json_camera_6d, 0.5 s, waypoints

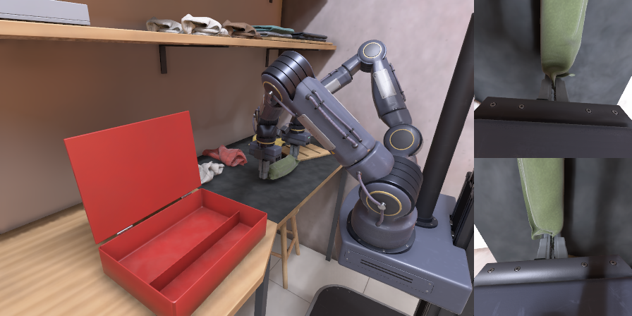R 244 2 1152, -2 93 38, -76 -26 60, 4. L 98 63 993, -3 93 37, 76 27 -60, 4. Base. Camera 471, 2 -93 -38
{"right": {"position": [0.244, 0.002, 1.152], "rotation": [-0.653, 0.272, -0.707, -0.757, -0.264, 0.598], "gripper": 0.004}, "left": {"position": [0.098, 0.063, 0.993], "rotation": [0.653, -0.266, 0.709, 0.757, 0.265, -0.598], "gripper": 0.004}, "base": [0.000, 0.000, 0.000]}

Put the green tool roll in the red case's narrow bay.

{"right": {"position": [0.212, -0.030, 1.045], "rotation": [-0.631, 0.276, -0.725, -0.772, -0.308, 0.556], "gripper": 0.002}, "left": {"position": [0.071, 0.032, 0.884], "rotation": [0.629, -0.283, 0.724, 0.775, 0.308, -0.553], "gripper": 0.003}, "base": [0.000, 0.000, 0.000]}
